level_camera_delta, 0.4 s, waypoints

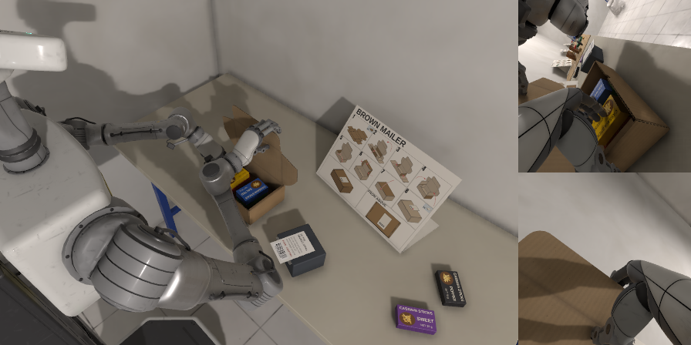R 20 778 872, 66 45 60, 33 -89 31, 53, tips 13 17 134, 25 86 135, 7 85 135, -11 85 131. L -149 969 929, 32 91 28, -68 2 73, 84, tips 10 -1 134, 24 -101 135, 6 -101 135, -11 -102 131. Base. Camera 1890, -1 73 68, 100 1 0

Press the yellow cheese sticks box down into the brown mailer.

R494504495522499477498t500501500i500499500r500500500 L499504501501500502500t500500500i503501501m500500500r500500500 B500500500
